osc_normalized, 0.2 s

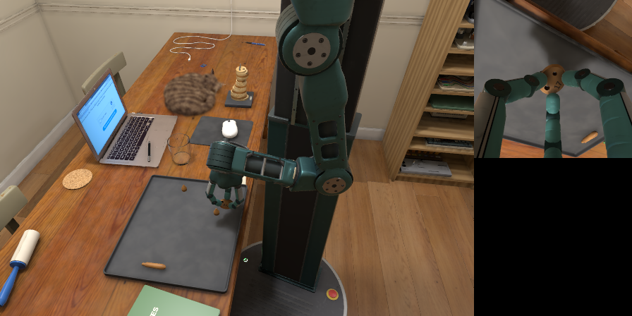R 83 -183 79, 3 -7 -100, 98 22 1, 23, tips 0 -17 153, 19 11 153, -18 10 153. Base. Camera 656 132 827, -67 -32 -67, -42 91 -2

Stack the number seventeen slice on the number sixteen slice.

[0.021, -0.106, 0.110, -0.133, -0.025, 0.279, 0.89, 0.000, 0.000, 0.000, 0.000, 0.000, 0.000, 0.000, 0.000, 0.000, 0.000, 0.000, 0.000]
